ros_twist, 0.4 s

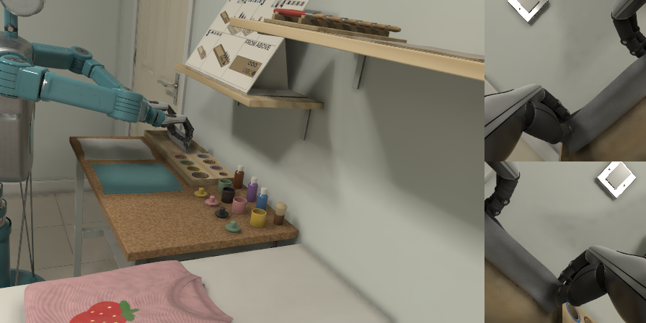R 689 -56 70, 54 0 -84, 84 0 54, 0, tips 15 41 123, 21 54 125, 4 51 124. L 689 128 70, 53 -1 -85, -85 0 -53, 1, tips 15 -42 123, 20 -55 126, 4 -60 124. Base. Camera 28 -1587 563, 49 81 -32, 87 -47 15

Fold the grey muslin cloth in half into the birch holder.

right_twist: {linear: {x: -0.030, y: -0.001, z: -0.039}, angular: {x: 0.01, y: -0.03, z: -0.02}}
right_gripper: {position: 0.000}
right_thumb: {thumb_x: 0.000, thumb_y: 0.000, thumb_z: 0.000}
right_index: {index_x: 0.000, index_y: 0.000, index_z: 0.000}
right_middle: {middle_x: 0.000, middle_y: 0.000, middle_z: 0.000}
left_twist: {linear: {x: -0.030, y: 0.000, z: -0.040}, angular: {x: 0.01, y: -0.03, z: 0.00}}
left_gripper: {position: 0.000}
left_thumb: {thumb_x: 0.000, thumb_y: 0.000, thumb_z: 0.000}
left_index: {index_x: 0.000, index_y: 0.000, index_z: 0.000}
left_middle: {middle_x: 0.000, middle_y: 0.000, middle_z: 0.000}
cmd_vel: {linear: {x: 0.000, y: 0.000}, angular: {z: 0.000}}
